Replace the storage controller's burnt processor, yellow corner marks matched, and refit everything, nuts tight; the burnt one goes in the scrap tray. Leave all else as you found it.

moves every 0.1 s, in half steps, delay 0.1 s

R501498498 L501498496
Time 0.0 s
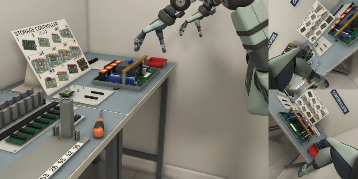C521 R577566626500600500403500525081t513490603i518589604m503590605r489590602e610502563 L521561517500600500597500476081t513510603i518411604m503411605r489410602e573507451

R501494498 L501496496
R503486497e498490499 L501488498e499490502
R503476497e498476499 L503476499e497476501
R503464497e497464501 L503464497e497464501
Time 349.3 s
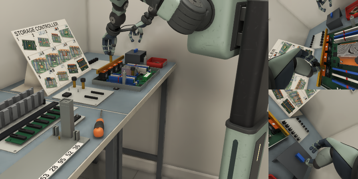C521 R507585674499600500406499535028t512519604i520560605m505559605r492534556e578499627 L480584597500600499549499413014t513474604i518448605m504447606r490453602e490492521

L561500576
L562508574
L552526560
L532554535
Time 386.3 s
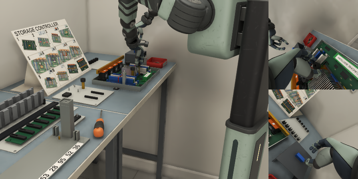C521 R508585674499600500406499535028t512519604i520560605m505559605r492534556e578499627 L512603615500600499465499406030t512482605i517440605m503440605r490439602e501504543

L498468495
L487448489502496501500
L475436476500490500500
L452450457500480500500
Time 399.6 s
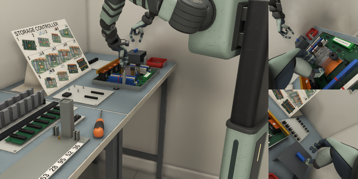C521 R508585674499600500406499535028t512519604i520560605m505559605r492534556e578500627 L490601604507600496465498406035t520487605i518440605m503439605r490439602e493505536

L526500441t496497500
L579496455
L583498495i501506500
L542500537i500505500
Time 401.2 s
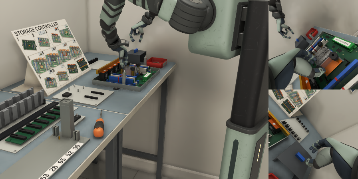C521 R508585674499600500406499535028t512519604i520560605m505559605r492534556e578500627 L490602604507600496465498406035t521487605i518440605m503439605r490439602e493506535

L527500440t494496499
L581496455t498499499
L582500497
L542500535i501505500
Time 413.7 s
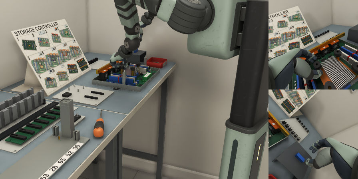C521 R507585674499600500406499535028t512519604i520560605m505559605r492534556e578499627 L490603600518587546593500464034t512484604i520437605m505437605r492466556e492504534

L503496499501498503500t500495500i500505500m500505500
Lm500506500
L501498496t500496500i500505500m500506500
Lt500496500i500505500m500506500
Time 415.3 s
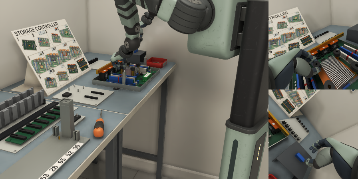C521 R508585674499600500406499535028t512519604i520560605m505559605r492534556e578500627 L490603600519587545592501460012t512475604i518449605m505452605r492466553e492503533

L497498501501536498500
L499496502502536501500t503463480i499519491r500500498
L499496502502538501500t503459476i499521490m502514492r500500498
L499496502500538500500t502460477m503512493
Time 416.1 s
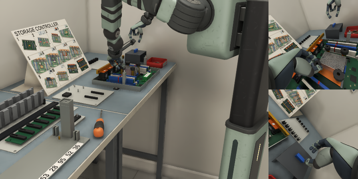C521 R507585674499600500406499535028t512519604i520560605m505559605r492534556e578499627 L489604600538587530562500421010t520475604i521450605m505457602r492465548e487505526

Lt498456470
Lt498463480i495518491m500510495
Lt497486496i498507498m500504499
Lt499500500i499500500m499500500r500501501
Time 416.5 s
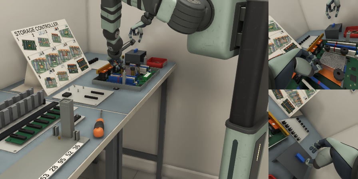C521 R507585674499600500406499535028t512519604i520560605m505559605r492534556e578499627 L489604600538587530561500421010t521475604i523450605m505457603r492464547e487505526

Lt499500500i499499500m499499500
Lt499500500i499499500
Li500499500m500498500
Lt499502499i500498499m500496499
Lt497504499i499493499m500489500r500500502
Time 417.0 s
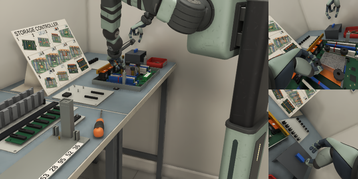C521 R507585674499600500406499535028t512519604i520560605m505559605r492534556e578499627 L489603600539587530561500421014t520478605i521447605m504455603r492465548e487505526

L504494501t494508499i499490499m501482501r500501504
Lt494506500i499491500m501480501r500501505
Li499495501m501489502r500500505
Lt497500501i499499501m501498502
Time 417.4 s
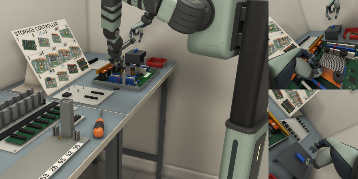C521 R508585674499600500406499535028t512519604i520560605m505559605r492534556e578499627 L490603601539587530561500421032t516484604i521439604m504439604r492466552e487504526

L501498496r500500502
L501488496t499499500
L502474501500498500500m500501500
L507460511500488500500e509476499
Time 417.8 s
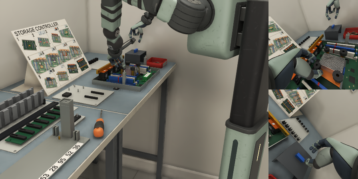C521 R507585674499600500406499535028t512519604i520560605m505559605r492534556e578500627 L490602601539587530561500421034t513484605i520437605m505437606r492466555e487503526

L513456522500474500500
L519470535500458500500
L525490548498446499500
L526500555497442501500
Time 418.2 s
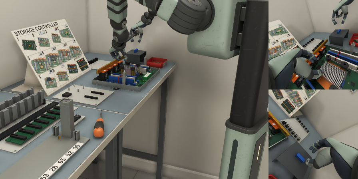C521 R507585674499600500406499535028t512519604i520560605m505559605r492534556e578499627 L492594606533587537575500434034t513484604i520438605m505437606r492466555e491497528

L527506553499444502500
L522522538502456501500
L515536523500470500500
L505538508500484500500
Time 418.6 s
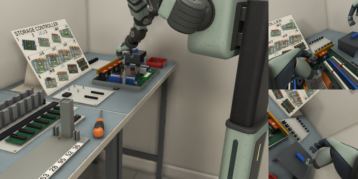C521 R508585674499600500406499535028t512519604i520560605m505559605r492534556e578500627 L496596617516587547594501467034t513484604i520438605m505437606r492466555e504502544

L500530500
L500516496
hold
hold
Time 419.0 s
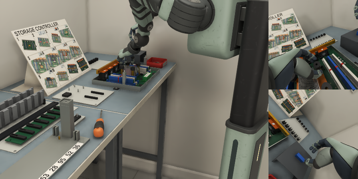C521 R507585674499600500406499535028t512519604i520560605m505559605r492534556e578499627 L497603619513587548597500474034t513484604i520438605m505437606r492466555e506508548

Lt500499500i500502500m500502500
L499498497502502501500t500495500i500505500m500505500
Li500505500m500505500
Li500506500m500506500
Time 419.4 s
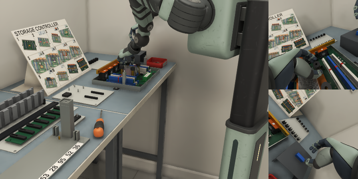C521 R508585674499600500406499535028t512519604i520560605m505559605r492534556e578499627 L497603619513587548596501473031t513483604i520439605m505439606r492466555e506508548

Lt500496500i500506500m500506500
Lt500496500i500506500m500506500
Lt500501500i500506500m500506500
Li500506500m500506500
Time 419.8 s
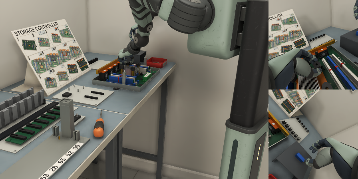C521 R508585674499600500406499535028t512519604i520560605m505559605r492534556e578499627 L497603619513587548596501473020t513479605i520446606m505446606r492466555e506508548

Li500503500m500506500
Lt501489498i499505498m500504498
Lt503470489i498513494m499512493r500500498
Lt506456476i496521489m499519487
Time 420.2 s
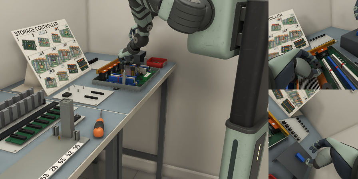C521 R507585674499600500406499535028t512519604i520560605m505559605r492534556e578499627 L496603619513587548596501473017t513480605i520450606m505451606r492466555e506508548

Lt506455472i496523487m499522485r500500497
L500496496500502500500t506455472i495524487m499523485
L499496497500516500500r500500498
L497496497500530500500r500500498
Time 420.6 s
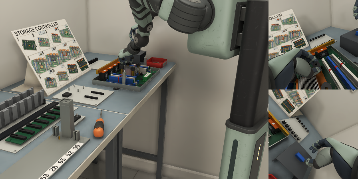C521 R508585674499600500406499535028t512519604i520560605m505559605r492534556e578499627 L497603619513587548596501472012t514476604i520451605m504451605r492466552e506508548

L497496497500536500500m499522486r500500498
L499496497502536501500
L498494499502538501500t502455471m499520488r500500498
L498494499501538498500
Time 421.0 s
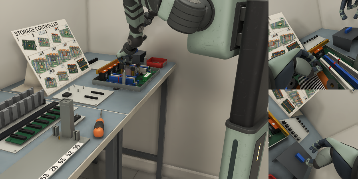C521 R507585674499600500406499535028t512519604i520560605m505559605r492534556e578499627 L496603619523587543587501450012t518477604i519451605m505453604r492466550e502506544

L500494500501538498500m499517489r500499498
L501492498501536498500
L503492499501522498500t498454471m499515491
hold
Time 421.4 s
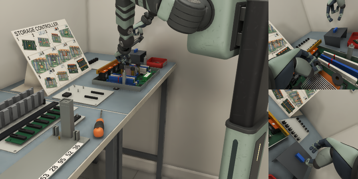C521 R507585674499600500406499535028t512519604i520560605m505559605r492534556e578499627 L496603619535587535570501429011t518476604i519450605m505455603r492466548e498506541

L504492500502502501500r500499499
hold
hold
Lt499463481i497520491m499512493
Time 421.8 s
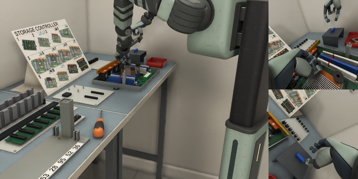C521 R507585674499600500406499535028t512519604i520560605m505559605r492534556e578499627 L496603619535587534568501426011t518476604i519450605m505455604r492464547e497507541

Lt498486496i499507498m500504498
Lt500501500i500499500m500499500
hold
Lm500499500
Lt500500499i500500499m500499500
Lt500502500i500498500m500497500
Lt498505500i500493500m501490500r500501503
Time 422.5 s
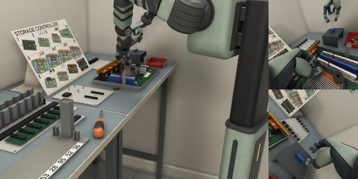C521 R507585674499600500406499535028t512519604i520560605m505559605r492534556e578499627 L496603619536587534567501426016t518479604i519447605m505453604r492464547e497507540

Lt496506500i500489500m501484500r500501504
Lt496505500m501481500r500501504
Lt496502500i500495500m500487501r500501505
Lm500497501r500501505
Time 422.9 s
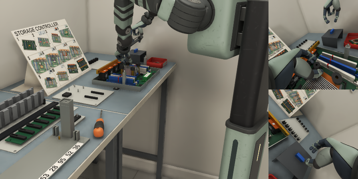C521 R508585674499600500406499535028t512519604i520560605m505559605r492534556e578499627 L497602619536587534567501426035t515484604i519437605m506437604r492466551e497506541

L500498496m500502501
L500486496
L500470494500498500500m500502500
L507460477500484500500
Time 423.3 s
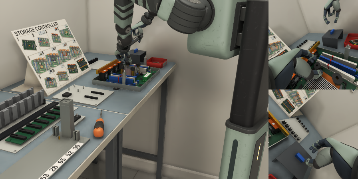C521 R507585674499600500406499535028t512519604i520560605m505559605r492534556e578499627 L496601619536587534567501426035t513484604i520437605m506437605r492467555e498505540

L514458458500468500500
L520474441499452497500
L523492427499442497500
L527502422500438500500
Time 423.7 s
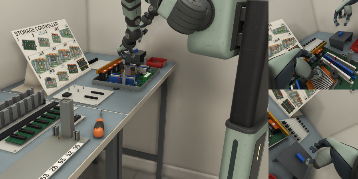C521 R508585674499600500406499535028t512519604i520560605m505559605r492534556e578499627 L499594610526587543585500448035t513484604i519437605m505437605r492467555e500496538

L525504428499440502500
L520520441499450502500
L513536460500464500500e525546541
L508542478500480500500e497556525
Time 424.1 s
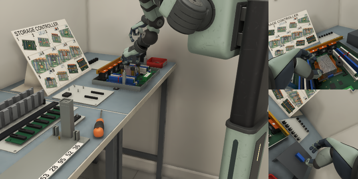C521 R508585674499600500406499535028t512519604i520560605m505559605r492534556e578500627 L503597596507587550599501484035t513484604i519437605m505437605r492467555e509496545

L502534490e488542510
L500520496
hold
hold
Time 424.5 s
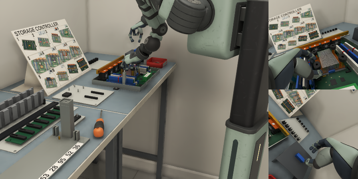C521 R507585674499600500406499535028t512519604i520560605m505559605r492534556e578500627 L503603595504587550599501490035t513484604i519437605m505437605r492467555e509504549

hold
Lt500499500i500502500m500502500
L499498497t500495500i500505500m500505500
hold
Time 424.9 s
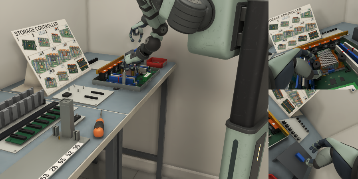C521 R508585674499600500406499535028t512519604i520560605m505559605r492534556e578500627 L504603595504587550599501490033t513484604i519438605m505438605r492467555e509505549

Li500505500m500505500
Lt500496500i500505500m500505500
Lt500496500i500505500m500505500
Lt500496500i500505500m500505500
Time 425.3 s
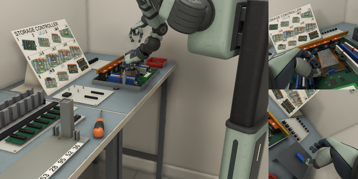C521 R508585674499600500406499535028t512519604i520560605m505559605r492534556e578500627 L504603595504587550599501490023t513479605i520444605m505444605r492467555e509504549

Lt500501500i500506500m500505500
Li500506500m500505500
Li500502500m500503500
Lt501480495i499507497m499507497r500500499
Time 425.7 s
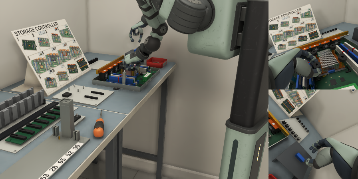C521 R508585674499600500406499535028t512519604i520560605m505559605r492534556e578500627 L503603595504587550599501490018t513480605i520449606m506449606r492467555e509504549

Lt504465485i498514493m499513492r500500497
Lt506456475i497520489m499518488
L501498496500502500500i496520490m499519488
L497498497500516500500t505459476i496521490m499520489r500500498
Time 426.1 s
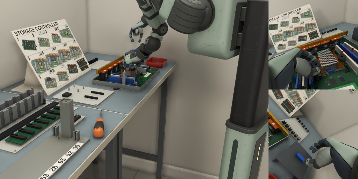C521 R508585674499600500406499535028t512519604i520560605m505559605r492534556e578500627 L504603595504587550599501490013t514475604i519450605m504450604r492466553e509505549

L497498497500530500500t506456472i496524488m500521488r500500498
L494496498500536500500t505460476i495521490m500519490r500500498
L496496500501536498500t506457472i494524488m500520489r500500498
L496496500501536498500t505456471i495524487r500500498
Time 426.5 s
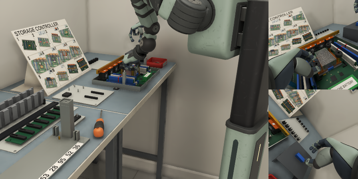C521 R508585674499600500406499535028t512519604i520560605m505559605r492534556e578500627 L504603595515587547595501469012t514475604i520450605m504452603r492466551e504502544

L496496500502538501500m500518489r500500498
L497496501502538501500m500518490r500499498
L497494501502536501500
L497494501502522501500
